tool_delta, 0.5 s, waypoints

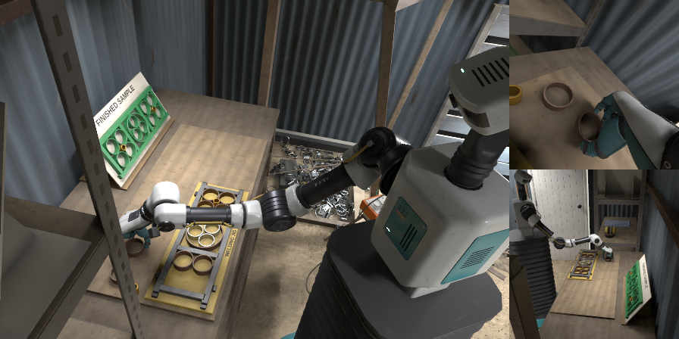R -287 919 663, -2 100 0, -100 -2 -6, 38, tips 15 11 125, 15 83 126, 6 44 74, -10 40 66, -21 39 59. Base. Camera 959, 6 66 75, 100 -9 0

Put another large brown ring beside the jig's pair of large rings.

R508492486500500494483t501520498i501481498m500500493r500500494l500501495 B500500500
